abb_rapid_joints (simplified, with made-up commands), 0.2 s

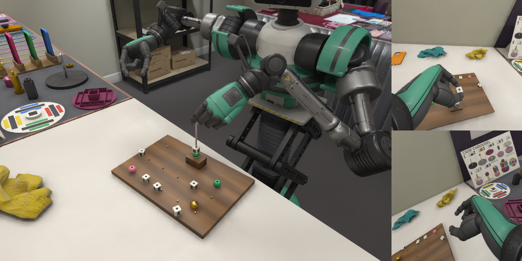R joints 143 90 -121 139 -127 56 -58, 492 -227 216, 54 61 -57, 75 -66 1, 18, tips 15 24 124, 15 70 125, 7 43 75, -10 40 66, -21 39 60. L joints 58 38 -37 127 47 -83 85, 492 34 169, 12 -64 -76, -98 -18 -1, 5, tips 15 -31 124, 16 -58 126, 7 -45 62, -10 -43 56, -22 -42 51. Torso joints 247. Camera 932 464 557, -58 -58 -57, -70 71 0
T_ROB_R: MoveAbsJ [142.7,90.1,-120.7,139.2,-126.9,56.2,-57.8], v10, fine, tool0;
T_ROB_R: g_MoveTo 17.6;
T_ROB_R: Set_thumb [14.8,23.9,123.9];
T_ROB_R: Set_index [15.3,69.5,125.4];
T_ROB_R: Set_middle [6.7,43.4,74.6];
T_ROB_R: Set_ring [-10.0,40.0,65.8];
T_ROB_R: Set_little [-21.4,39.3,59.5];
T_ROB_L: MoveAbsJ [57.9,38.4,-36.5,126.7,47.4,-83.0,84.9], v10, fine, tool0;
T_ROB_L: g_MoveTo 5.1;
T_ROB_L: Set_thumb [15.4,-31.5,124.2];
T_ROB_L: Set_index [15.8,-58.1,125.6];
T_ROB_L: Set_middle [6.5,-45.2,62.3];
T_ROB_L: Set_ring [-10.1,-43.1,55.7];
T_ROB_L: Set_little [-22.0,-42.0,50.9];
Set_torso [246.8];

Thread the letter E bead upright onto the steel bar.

T_ROB_R: MoveAbsJ [142.9,90.0,-120.5,139.2,-126.7,56.4,-57.9], v10, fine, tool0;
T_ROB_R: g_MoveTo 18.1;
T_ROB_R: Set_thumb [15.0,23.9,124.0];
T_ROB_R: Set_index [14.9,69.1,125.4];
T_ROB_R: Set_middle [6.7,43.5,74.7];
T_ROB_R: Set_ring [-10.0,40.1,65.3];
T_ROB_R: Set_little [-20.7,39.3,59.7];
T_ROB_L: MoveAbsJ [56.2,40.0,-37.7,127.5,46.3,-80.6,85.4], v100, fine, tool0;
T_ROB_L: g_MoveTo 0.0;
T_ROB_L: Set_thumb [16.9,-42.5,121.2];
T_ROB_L: Set_index [17.9,-48.0,122.0];
T_ROB_L: Set_middle [6.5,-45.1,62.1];
T_ROB_L: Set_ring [-10.2,-43.4,55.5];
T_ROB_L: Set_little [-21.7,-42.0,51.0];
Set_torso [245.8];
